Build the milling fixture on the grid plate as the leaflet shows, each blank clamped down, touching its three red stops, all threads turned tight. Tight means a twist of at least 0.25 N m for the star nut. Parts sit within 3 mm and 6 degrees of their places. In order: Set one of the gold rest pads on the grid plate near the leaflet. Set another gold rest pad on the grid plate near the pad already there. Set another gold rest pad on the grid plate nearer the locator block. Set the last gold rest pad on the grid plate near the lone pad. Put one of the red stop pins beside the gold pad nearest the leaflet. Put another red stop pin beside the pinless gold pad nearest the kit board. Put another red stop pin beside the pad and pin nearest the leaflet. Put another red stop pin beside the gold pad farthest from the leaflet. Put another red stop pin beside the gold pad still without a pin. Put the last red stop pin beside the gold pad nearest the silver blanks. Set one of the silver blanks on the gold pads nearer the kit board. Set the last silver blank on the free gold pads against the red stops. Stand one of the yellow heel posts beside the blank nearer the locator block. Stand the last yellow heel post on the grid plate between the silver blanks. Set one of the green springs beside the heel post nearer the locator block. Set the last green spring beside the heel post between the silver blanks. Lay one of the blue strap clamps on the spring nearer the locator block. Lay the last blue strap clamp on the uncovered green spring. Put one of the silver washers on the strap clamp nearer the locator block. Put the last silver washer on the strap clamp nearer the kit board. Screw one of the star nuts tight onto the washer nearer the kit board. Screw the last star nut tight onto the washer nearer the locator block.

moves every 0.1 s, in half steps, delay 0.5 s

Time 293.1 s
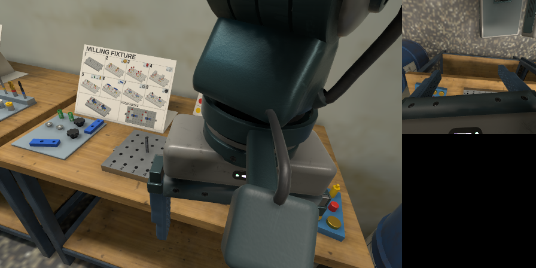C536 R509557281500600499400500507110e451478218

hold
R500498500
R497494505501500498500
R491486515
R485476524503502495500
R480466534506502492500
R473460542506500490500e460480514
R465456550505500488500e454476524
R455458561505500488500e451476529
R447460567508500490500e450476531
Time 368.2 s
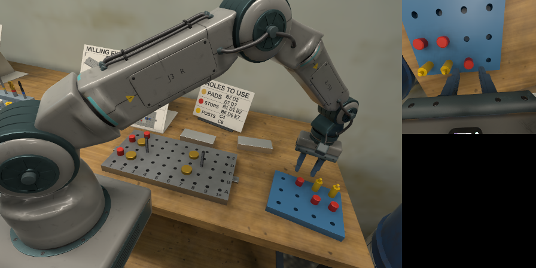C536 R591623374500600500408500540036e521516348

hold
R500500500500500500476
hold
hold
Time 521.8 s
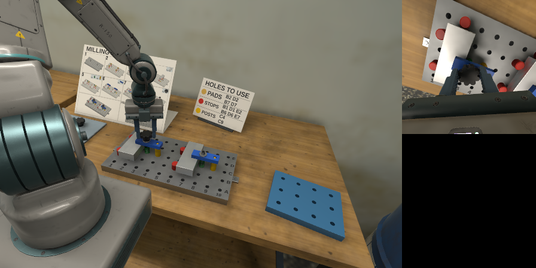C536 R463616399500600500598500518040e412491373

hold
hold
R498478500500498500500
R493456504500490500500
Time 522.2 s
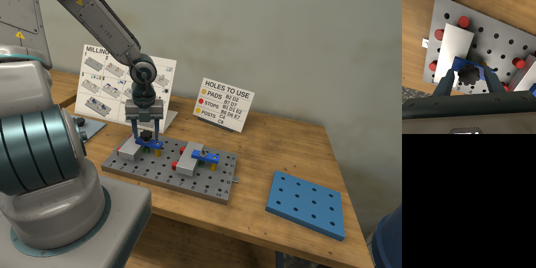C536 R463617399500600500599500517056e412491373

R472450513502466500500
R452462522500444500500
R441476529500430500500
R438486532500426500500
R438492532500426500500
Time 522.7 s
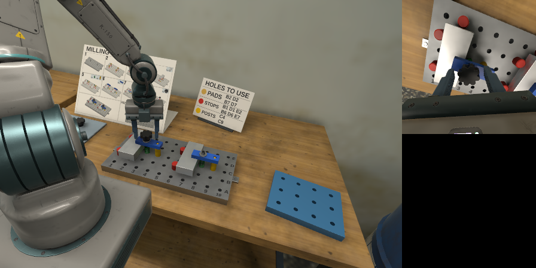C536 R463615399500600500599500516056e412491372

R437496530500426500500
R438498532500426500500e489498490
R438500532500426500500e490502494
R437502530500426500500e494502500
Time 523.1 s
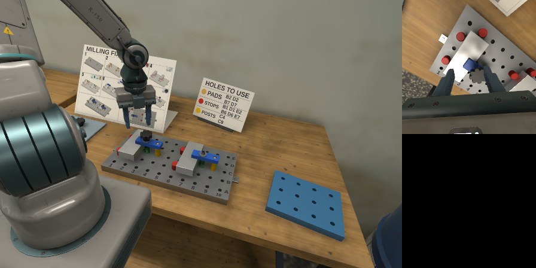C536 R455607403500600500587500549056e409485363

R438504532500426502500e497502503
R440506531500426502500
R440508531500426500500
R438508532502428500500
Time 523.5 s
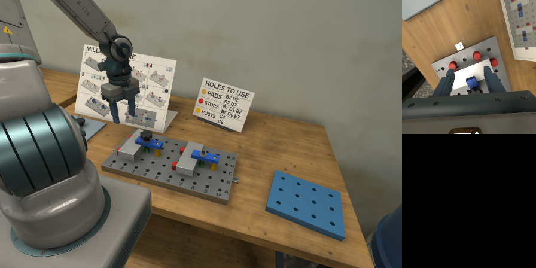C536 R442606410500600500550500587056e408483360

R437508530502428500500
R437512530500426502500
R438514532500426502500
R440516531500426500500
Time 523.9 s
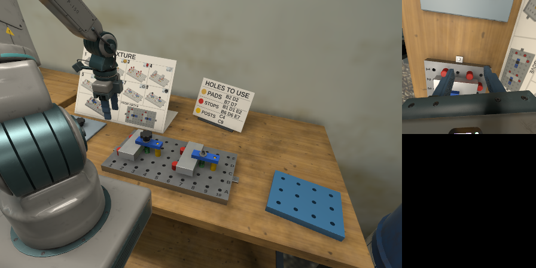C536 R429607416500600499498501600056e407484361

R439516530502426500500
R439518530502426500500
R438520532500426502500e488528526
R438526532500426500500
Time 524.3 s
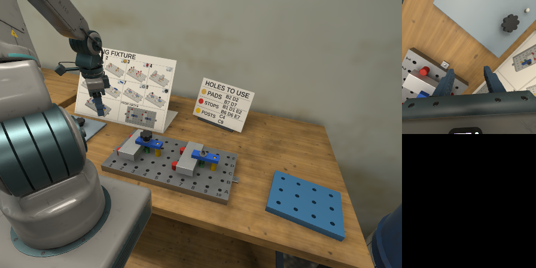C536 R416609422500600500447500585056e405487363

R440532531500428500500
R447538528500436500500
R456544523500448502500
R474542513502468501500
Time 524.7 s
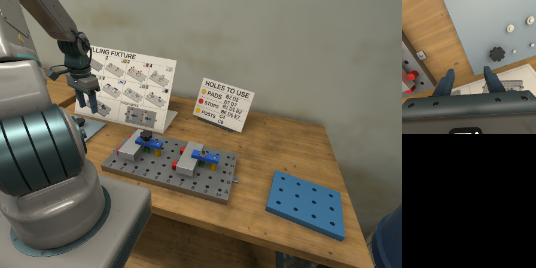C536 R403613429501600500411501546056e404491368

R491532504
R500516500
R500506500
hold
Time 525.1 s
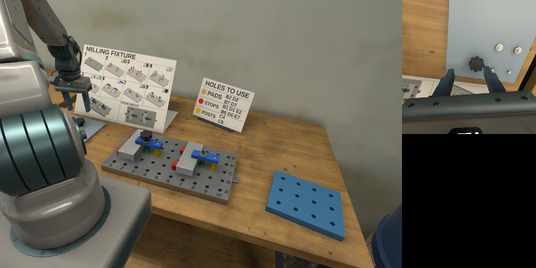C536 R391619435501600499400501496056e401498374

hold
R500520500
R500538502
R500546502
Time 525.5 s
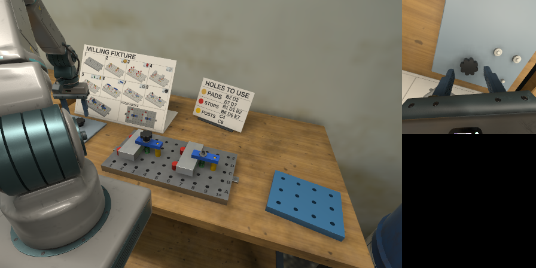C536 R388626437500600500402500482056e400503378

R500536502
R501520498
R500508500
hold
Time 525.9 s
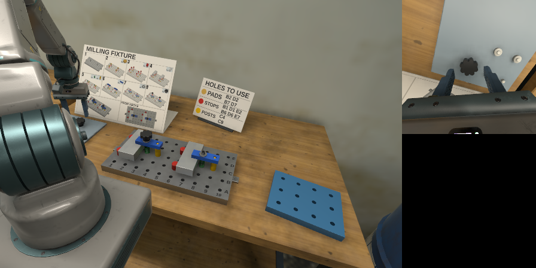C536 R387627437500600500402500482056e400504379

hold
R500498500500500500470
hold
hold
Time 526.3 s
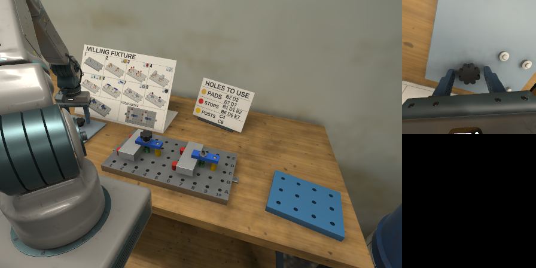C536 R388635437500600500402500482056e399509382

hold
hold
hold
R513478495500494500500
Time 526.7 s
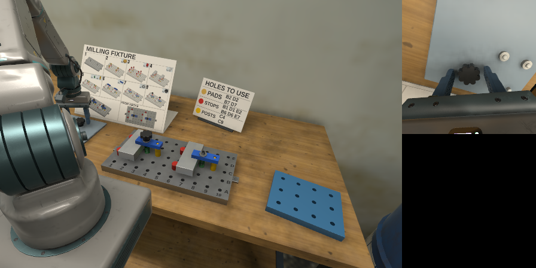C536 R387635437500600500402500482042e399509382

R528458487500486500500
R556444476500472500500
R581446468500460500500
R596450462500454500500
R599456459500452500500
R599460459500450498500
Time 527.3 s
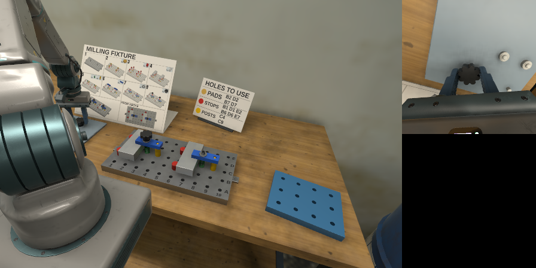C536 R388634437500600500402500481040e400508381

R601464458500450498500
R603466458500448498500e569458470
R603468458500448498500e568462467
R603470458500448498500e570466466
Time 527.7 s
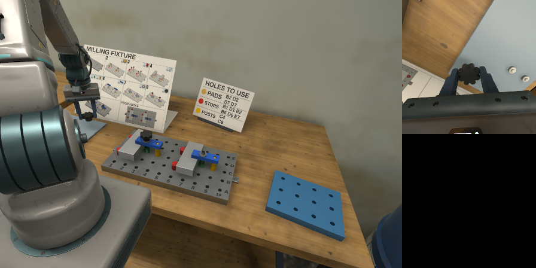C536 R403623431500600501410500457040e412495377

R604474455500448500500e571470464
R605474457500448500500e569474462
R605476457500448498500
R605478457500448498500
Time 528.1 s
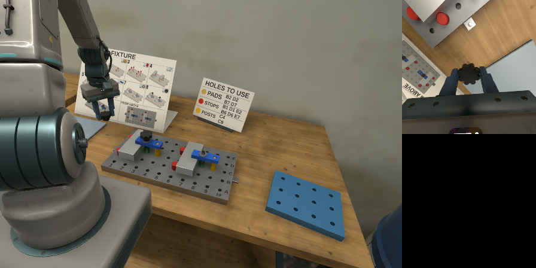C536 R424615422500600501431500427040e428484371

R604480455500448498500
R604480455500446500500
R604482455500446500500
R606486455500446498500
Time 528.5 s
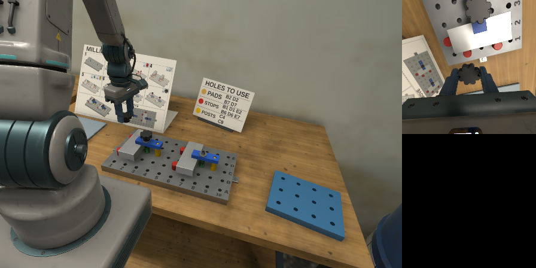C536 R445609413500600501463500407040e443478364

R606490455500446498500
R606494455500446498500
R607498457500446498500
R606506455500446500500
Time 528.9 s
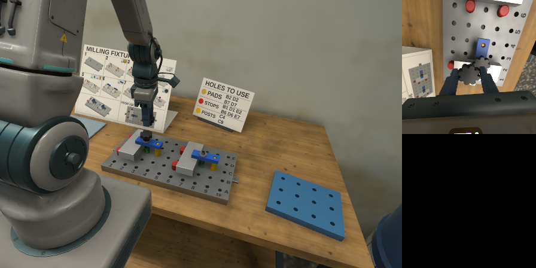C536 R466605404500600500500500400040e456474355

R601514458500450500500
R578528466500462498500e564522484
R550536479500474498500e562526491
R522538490e550524496
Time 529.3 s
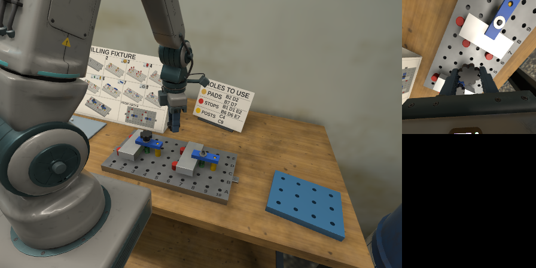C536 R488603395500600500538500407040e467473347

R508530498500496500500e535518501
R500518500e519510501
hold
hold
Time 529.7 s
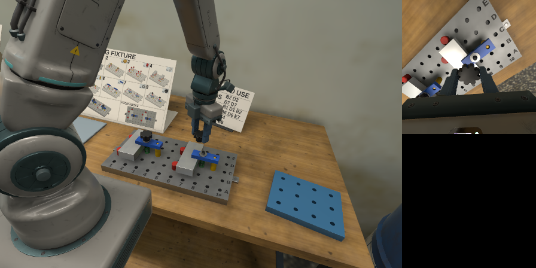C536 R508606387500600500567500426040e480476343

hold
R499506502
R497514503
R498516500e515510502
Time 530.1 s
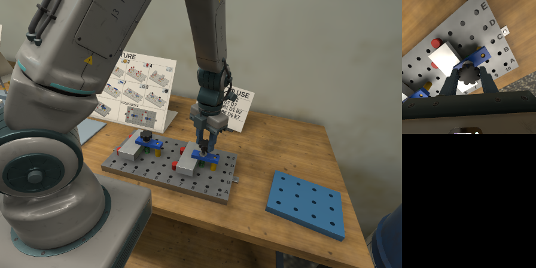C536 R511612386500600500571500430040e488480343

R500514500e516510498
R500508498e510506498
hold
hold
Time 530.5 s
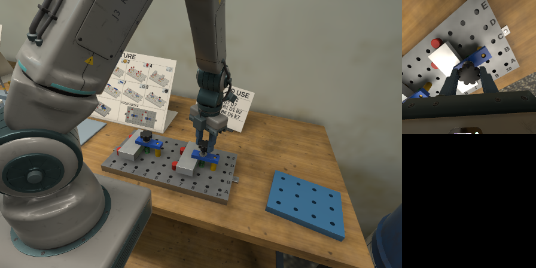C536 R511613386500600500571500430040e488480343

R500502498502546500500
R500502498502592500500
R500502500500614500500
R500502500500616502500
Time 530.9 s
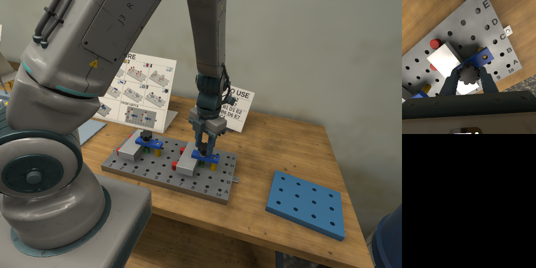C536 R510615386500600500571500430040e491482343

R500502500500618502500
R500502500500618502500
R498502500502616501500
R498504500502616501500
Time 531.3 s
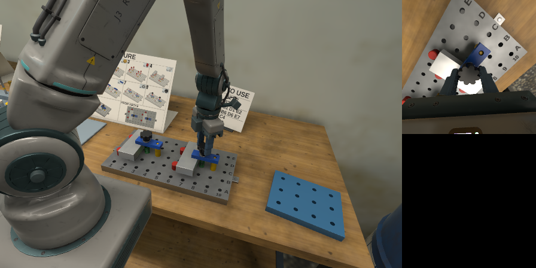C536 R510615386500600500537500407040e488482345

R498504500502616501500
R498504500500618502500e469502532
R498504500500618502500
R498504500500616500500
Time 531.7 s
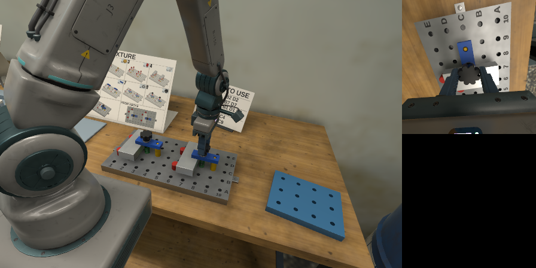C536 R511615386500600500456500410040e483481351

R498504500500616502500
R498504500500616502500
R498504500500618502500
R498504500500618502500
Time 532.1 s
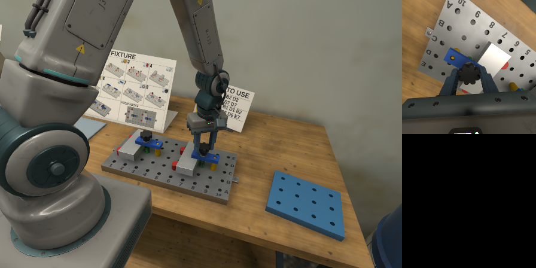C536 R511615386500600500404500472040e477481356

R498504500502616501500
R498504500502616501500
R498504500502616501500e469516534
R498504500502618501500
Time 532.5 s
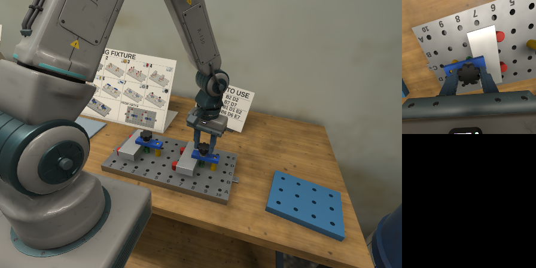C536 R511615386500600499414501552040e471482362

R496504501502618501500
R496504501502616501500
R496506501502616501500
R496506501502616501500
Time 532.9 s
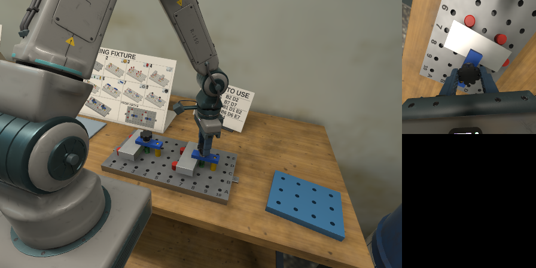C536 R511615386500600499481501598040e465484368

R496506501502616501500
R496506501502616501500e467530535
R496506501500618502500
R496506501500618502500
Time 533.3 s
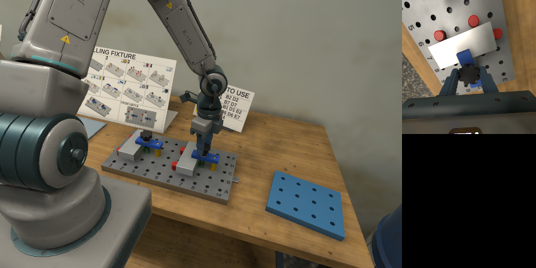C536 R511615386500600499559501580040e457487375

R496506501500616502500
R496506501500616502500
R496506501500616502500
R496506501500616502500e472540530
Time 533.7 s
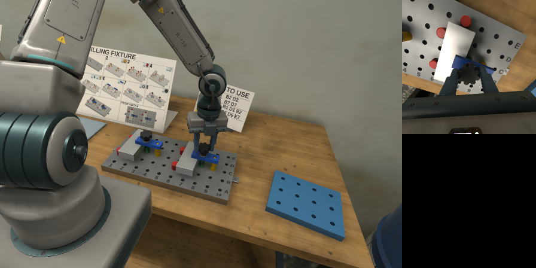C536 R511615386500600500599500510040e451492381

R496506501500618502500
R496506501500610502500
R496506501500570502500
R496506501500528502500
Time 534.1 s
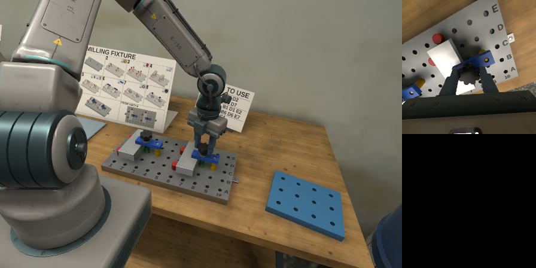C536 R511615386501600500575499433040e445499387

hold
hold
R496508501502500501514
hold
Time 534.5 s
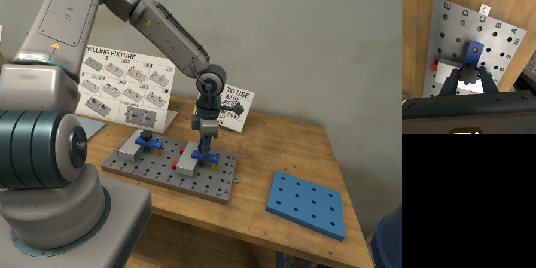C536 R511615386501600499506499400040e439506393

hold
R500500500
R500498500500492500500
R500498500500454500500e507490494
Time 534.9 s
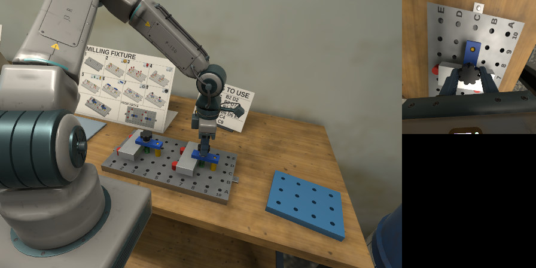C536 R511615386501600499500499400040e438507393

R502498500500412500500
R502498500500388500500
R502498500500384500500
R500498500500384500500
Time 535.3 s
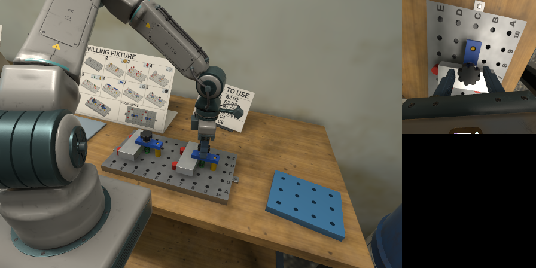C536 R510616386500600500501500400054e439507393

R500498500502384500500e526468473
R500498500502384500500
R500500500500384498500
R500500500500384498500
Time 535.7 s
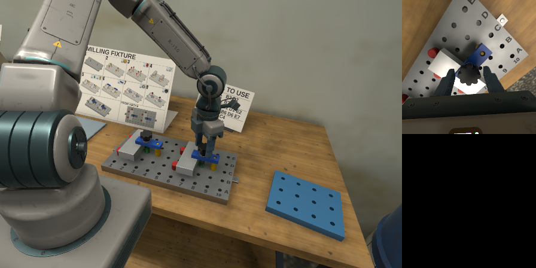C536 R511616386500600500559500419054e442503391

R500500500500384500500
R500498500500384500500
R500498500502384500500
R500500500502386500500
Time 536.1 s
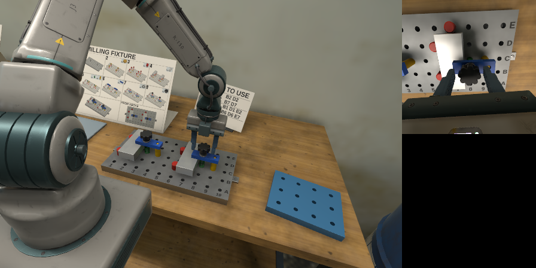C536 R511616386500600500599500489054e448496385

R502500500500386500500
R500500500500384498500
R500498500500384498500
R500498498500386500500e527488475
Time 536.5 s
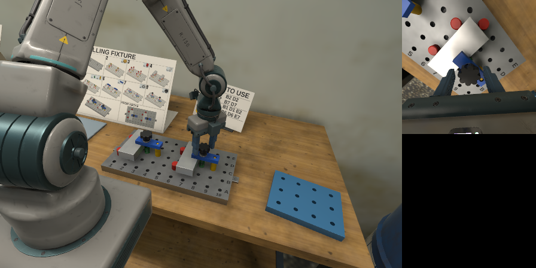C536 R511616386500600500575500567054e455490378

R500500500500386500500
R500502500500384500500
R500500500500384498500
R502498500500384498500
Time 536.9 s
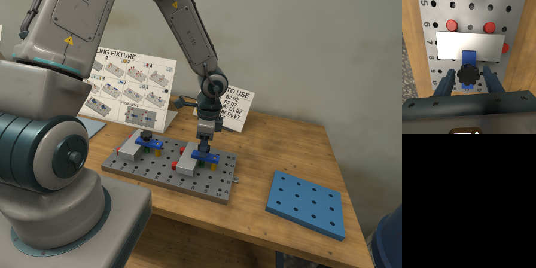C536 R511616386500600500501500600054e462485371

R500500500500386500500
R500500500500386500500
R502498500500386500500
R500498500500384500500
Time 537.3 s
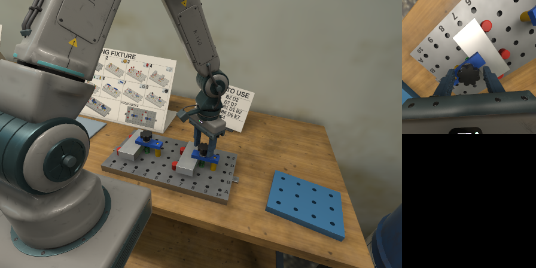C536 R510616386500600500427500568054e468483365

R500500500500384500500
R500500500500386498500
R500500498501386498500
R500500498500384500500e525500475
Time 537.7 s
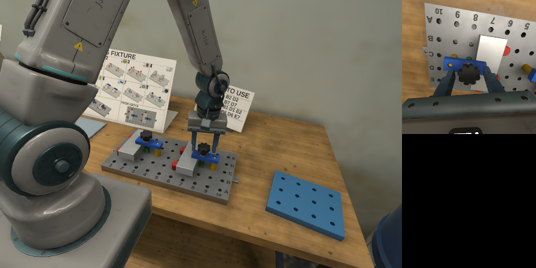C536 R511616386500600500400500492054e474482359

R502500500500384500500
R500500502500386500500
R500500500500386500500
R500500498500386500500
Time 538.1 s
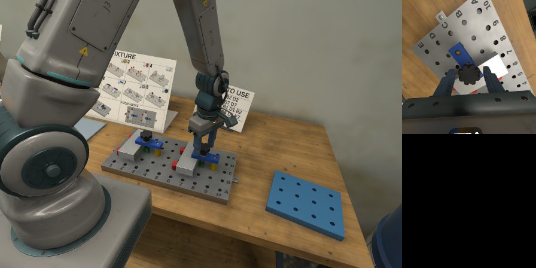C536 R511616386500600500439500421054e480481354

R500500500500392500500
R500500500500430500500
hold
R500500500502496500500
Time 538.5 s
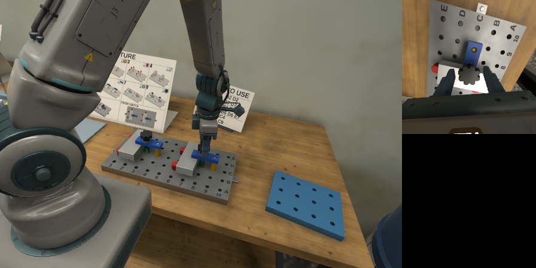C536 R511616386500600500517500401054e485481348

hold
hold
R500500500500502500472
hold
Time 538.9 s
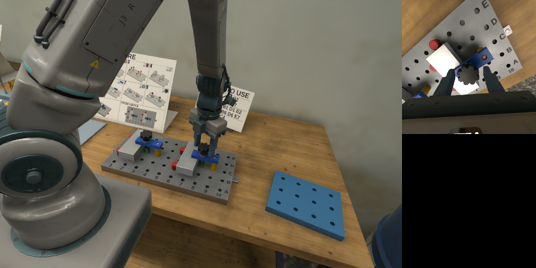C536 R511616386500600500571500430054e491482343

hold
hold
R501500498498508500500
R500500498498546500500
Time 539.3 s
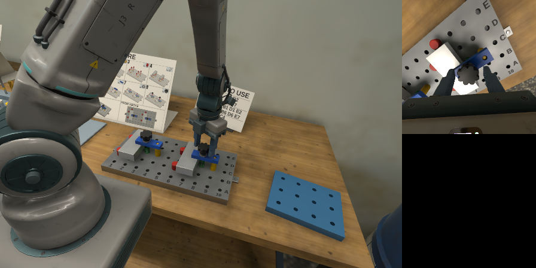C536 R511616386500600501571500430053e491482343

R500500498500588500500
R500500498500612500500
R500500498500616502500e467496533
R500500500500616502500
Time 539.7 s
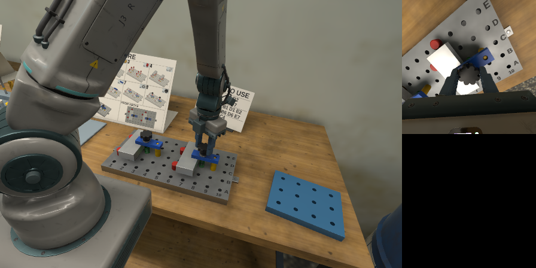C536 R510616386500600501571501430040e491482343

R500500500500616502500
R500500500500616502500
R500500500500616502500
R500500500500616502500
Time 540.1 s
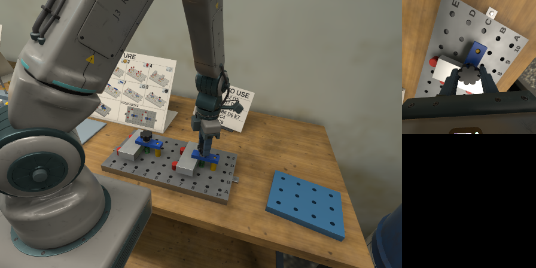C536 R511616386500600500517500401040e487481346

R500500500500616502500
R500502500500616502500
R500502500500614502500
R500502500502614501500
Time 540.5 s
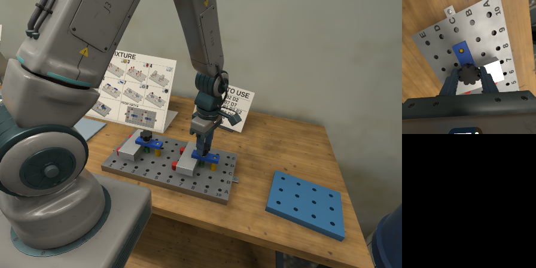C536 R511616386501600500438500421040e481481353

R500502500502616501500
R500502500502616501500e470510530
R500502500500616502500
R500502500502616501500
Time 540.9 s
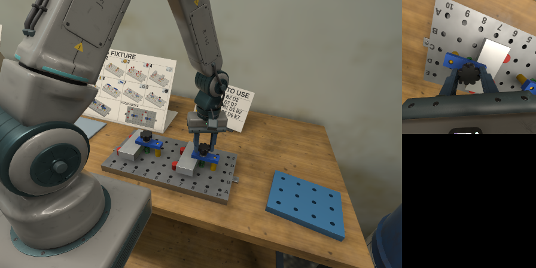C536 R511616386501600499400501493040e475481358

R500502500502616501500
R500502500502614501500
R500502500502614501500
R500502500502616501500
